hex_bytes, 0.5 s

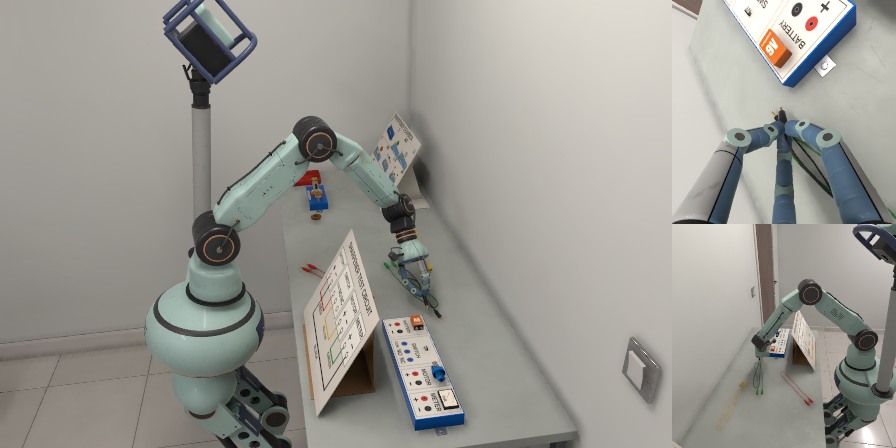R 208 986 1432, 24 78 -58, -29 63 72, 0, tips 0 -7 146, 7 4 147, -7 5 147. Base. Camera 1054, -2 47 88, 100 4 0

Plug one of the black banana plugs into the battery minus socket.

8E96436D65FF81A74FFFB800800800800800800800800800800800800
